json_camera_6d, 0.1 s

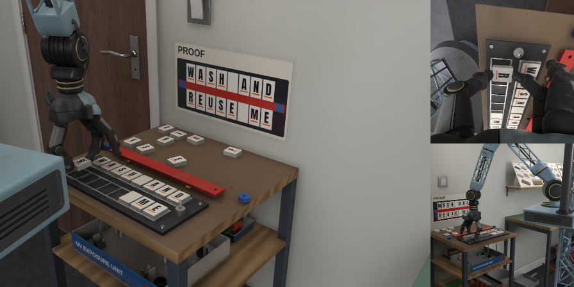R -341 38 1073, -1 92 40, 60 -31 74, 38, tips 0 -31 176, 30 97 176, 0 30 178, -30 95 176. Base. Camera 524, 2 -92 -40
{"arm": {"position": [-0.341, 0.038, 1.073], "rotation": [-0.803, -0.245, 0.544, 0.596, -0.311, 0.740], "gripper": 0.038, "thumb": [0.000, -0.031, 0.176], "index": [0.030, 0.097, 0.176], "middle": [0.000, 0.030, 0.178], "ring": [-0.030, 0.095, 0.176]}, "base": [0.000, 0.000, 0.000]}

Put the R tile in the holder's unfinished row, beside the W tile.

{"arm": {"position": [-0.347, 0.041, 1.074], "rotation": [-0.790, -0.256, 0.557, 0.613, -0.299, 0.732], "gripper": 0.023, "thumb": [0.000, -0.018, 0.172], "index": [0.030, 0.097, 0.176], "middle": [0.000, 0.009, 0.171], "ring": [-0.030, 0.094, 0.176]}, "base": [0.000, 0.000, 0.000]}
